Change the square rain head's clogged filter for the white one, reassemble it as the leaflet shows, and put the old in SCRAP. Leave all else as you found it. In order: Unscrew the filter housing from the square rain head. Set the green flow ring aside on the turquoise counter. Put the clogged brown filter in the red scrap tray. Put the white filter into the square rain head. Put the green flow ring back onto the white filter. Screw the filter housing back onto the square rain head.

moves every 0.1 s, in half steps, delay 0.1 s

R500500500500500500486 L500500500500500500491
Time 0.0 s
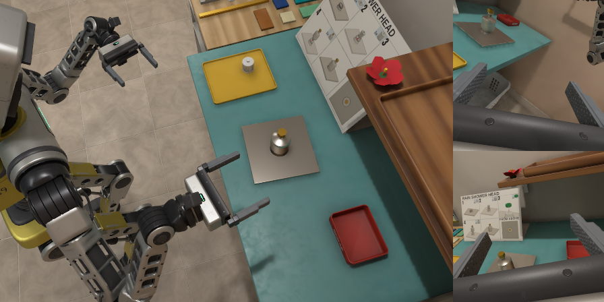C564 R506680324587507548549496413110e430734264 L425722424566517427428484432110e337757438

R494516505498494504500 L510492487505502503500
R486540512495484509485 L526480465515508506482
R479564518490476516500 L537470445522512508500
R474580525488470520487 L544464432526516509473
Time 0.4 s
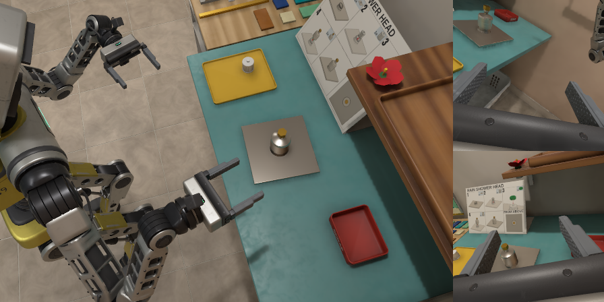C564 R504686325583512555555496417082e428735264 L429719419562524425426486434110e341755441

R469586526487468522500 L547462422526516509500e603454526
R467588525484466521491 L547462419528516508500e607448512
R464588525481466521500 L547468419526514507500e603444502
R464586522480466520500 L547474422526514507500e596442493
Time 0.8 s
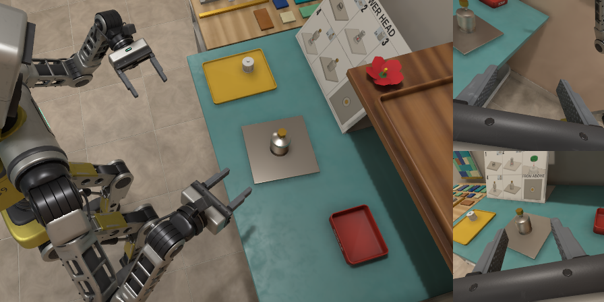C564 R497704331564531570574498433060e421738262 L439711402551542425419494441083e362745447

R466584518479466518500 L543482430524512506500
R469580516477468516500 L539488441519508505500
R472572513479470515500 L528494461513504503500
R474564509481474511500 L511496483506502500500
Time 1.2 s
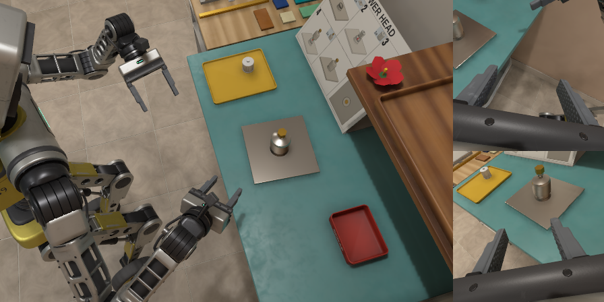C564 R490722335541549576588499453060e418736260 L447708388543556430415499447083e380733445

R481544505487482506500
R491520502 L498500501500500500500
R498504501498498501500
hold
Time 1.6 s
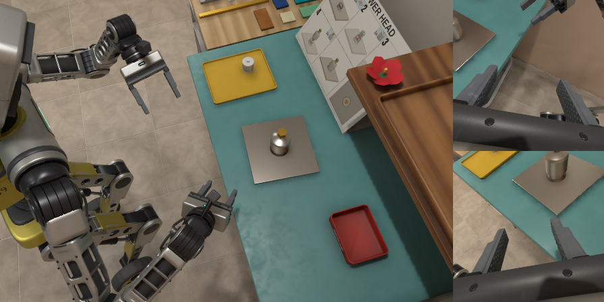C564 R487730336531557576593500463060e418735259 L448708387543558430415500447083e382731444

hold
B503500498
B512500491
B525500483
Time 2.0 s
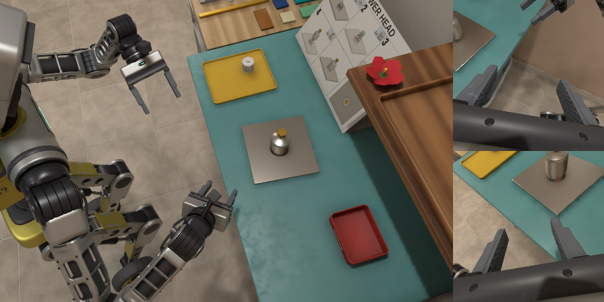C564 R487729336531557576593500462060e419735259 L449707387543558430415500448083e383732444

R503502500 B537499475
L503502500 B547498468
B555498462
R502500499 B561498457
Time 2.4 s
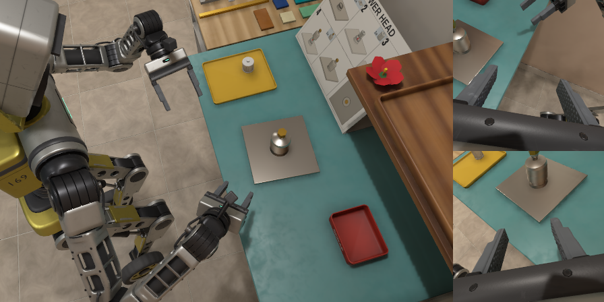C564 R499729334537557573589500455060e424735262 L465707388537558427411500455083e401732450

B564498455
L502500499 B565497455
B563497456
B559498459
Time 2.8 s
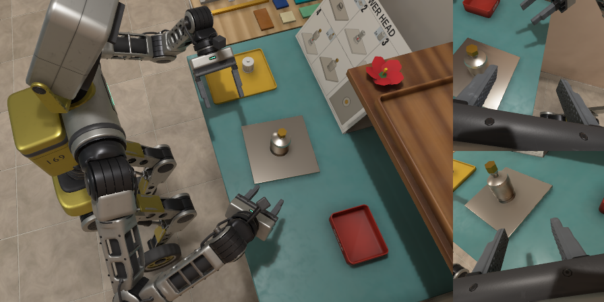C564 R519729329547557568582500443060e435735268 L493708387527557423406500467083e437732457

B552498464
B544499470
B533499476
B521500484
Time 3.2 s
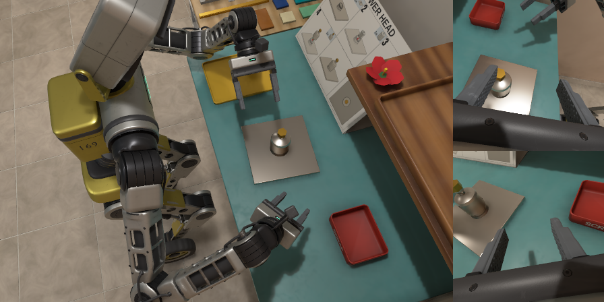C564 R535730324553557563576500435060e445735272 L514708384519558420403500477083e468731459

R498500501 L498498501 B509500493
hold
L498500501
hold
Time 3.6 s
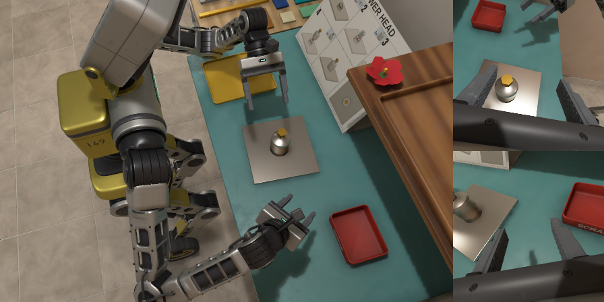C564 R537730323554557562575500434060e447735273 L518707384517557420402500479083e475731460

hold
hold
R488498520500492500487 L500512497528510500500
R475500542498484501475 L502524496557520497500e551412499
R464516556498480501500 L505528493569524495500e558380501
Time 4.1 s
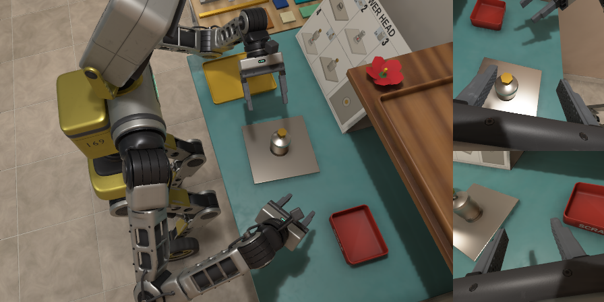C564 R536729324553557563576500435059e447735273 L518709384515563424402502482083e477729459

R457534567498478501487 L509534492568526498500e550370494
R453546571500474500500 L520546486566526497500e542374470
R450550571500470500492 L533558477563528497500e531394443
R450548568501470502500 L540558477557532499500e523410418
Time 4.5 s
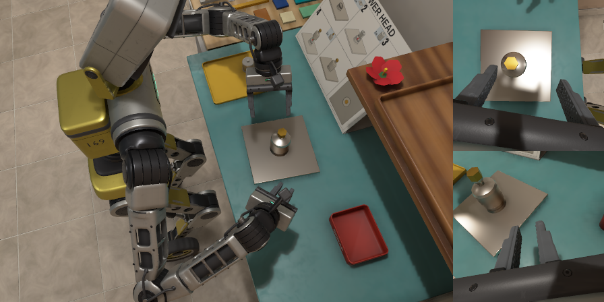C564 R527736338542558570586500449021e445736274 L520717381506592462400508504083e488702457

R453542563503472500500 L541552481547532503500e512432412
R460536555502474499500 L531546490533524501500e504460434
R466534547502478499500 L515542496520516502500e499488462
R474534532503482500500 L504528499
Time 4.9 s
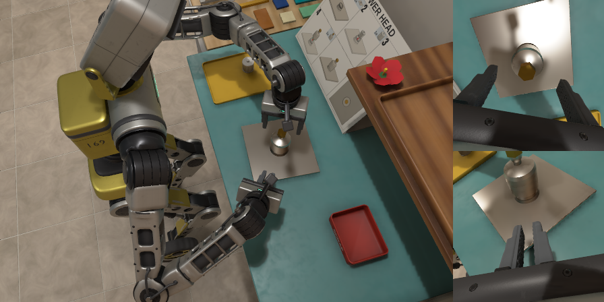C564 R517745352526557578595500468013e444739276 L528728378501600496404502527083e491688440

R486534517503486500500
R494518508
hold
R500502500
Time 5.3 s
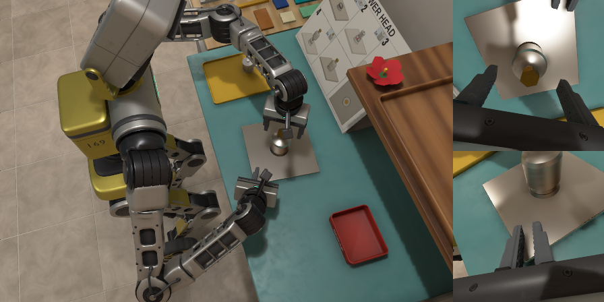C564 R514751357519556581597500478013e444741277 L529732377500600500405500530083e491688438

hold
R500500500
hold
hold
L499500498
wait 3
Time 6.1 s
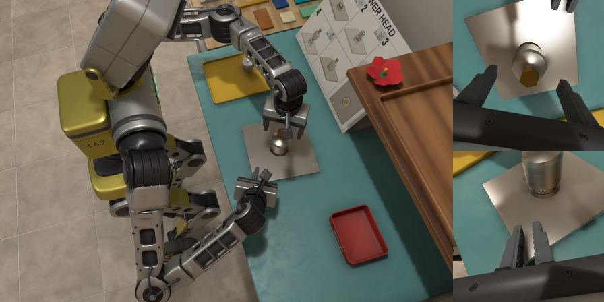C564 R514751357519556581597500478013e444741277 L529732377500600500405500530083e491688438

R499508498 L500514500500542500500
R499516498 L499532498500584500500
R500518500 L499548498500608500500
R500514500 L500556500500616500500
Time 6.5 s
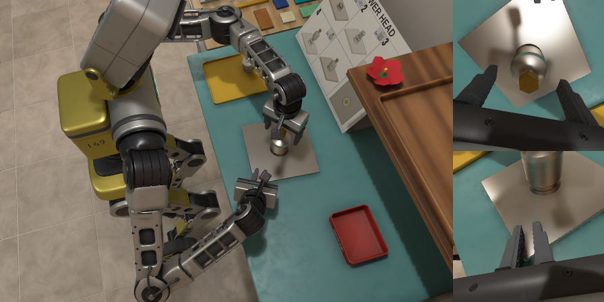C564 R513753356519556581597500478013e443741278 L528736377500600500424500565083e491689438

L500556500500620500500
L500552500500616500500
L500538500500594500500
L500522500500568500460
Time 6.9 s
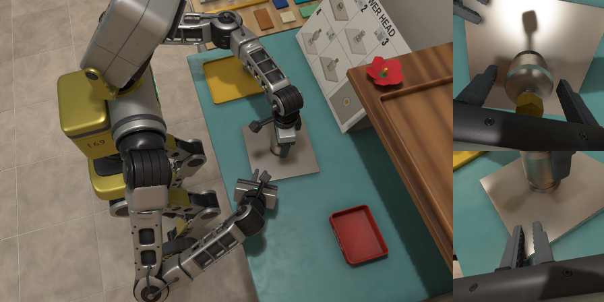C564 R514754356519556581597500478013e442741278 L528748377500600500499500600083e491694439

L500508500500538500460
L500502500500514500460
L502500499500502500490
L502500499500492500490
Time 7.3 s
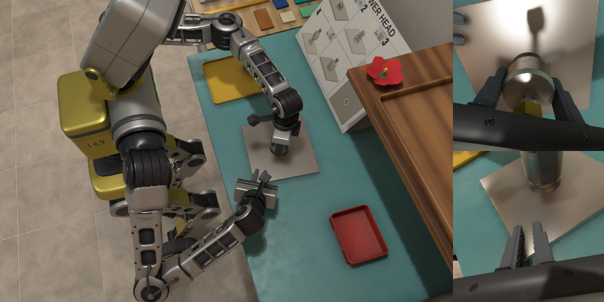C564 R513754357519556581597500478013e442741278 L528749377500600500522500598059e491696439

L502502499500452500490
L502502499500406500500
L502502499500380500500
L502502499500376500500
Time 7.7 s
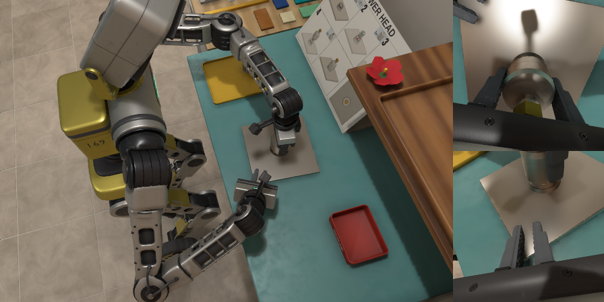C564 R513754357519556581597500478013e442741278 L528749377500600500478500598059e491696439

L502502499500376500500e499510498
L500502500500378500500
L500502500500378500500
L500502500500378500500
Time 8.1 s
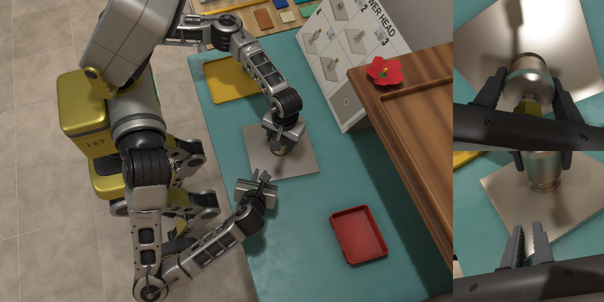C564 R513754357519556581597500477013e442741278 L528749377500600500410500543059e491697439

L500502500500378500500
L500502500500378500500
R500504500 L500502500500380500500e500512494
L500502500500380500500
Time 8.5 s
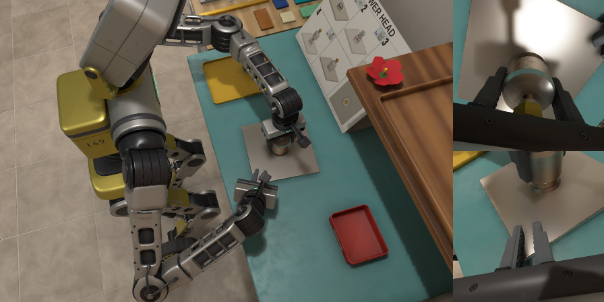C564 R513754356519556581597500477013e442741278 L528749377500600500410500456059e491698439

L500502500500380500500
L500502500500380500500
L500502500500380500500
L500502500500378500500e499516493
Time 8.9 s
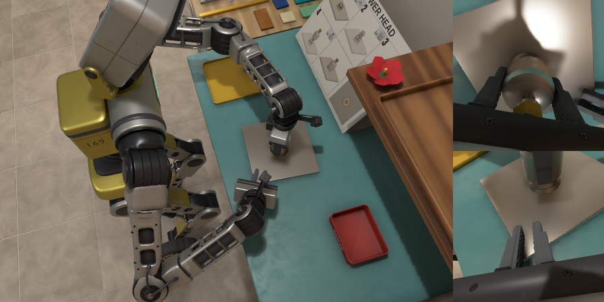C564 R513754357519556581597500477013e442741278 L528749377500600500477500403059e490700438

L500502500500378500500
L500502500500380500500
L500502500500380500500
L500502500500380500500
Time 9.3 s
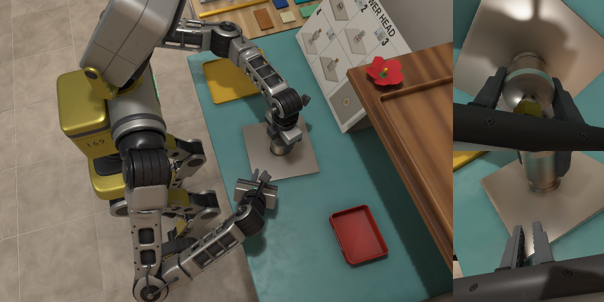C564 R514754357519556581597500477013e442741278 L528749377500600500561500421059e490703438

L500502500500380500500e500500500
L500502500500388500500
L502502499500428500500
hold
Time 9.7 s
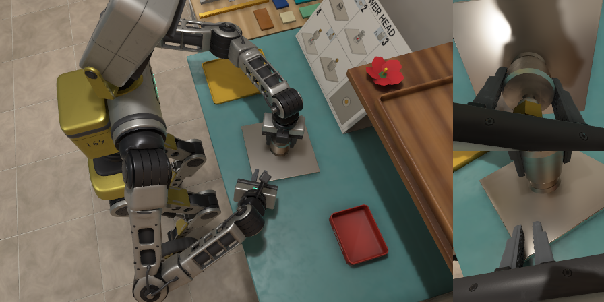C564 R513754357519556581597500477013e442741278 L528749377500600500600500491059e490703437

hold
hold
L500500500500500500500
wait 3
L502500499500500500511
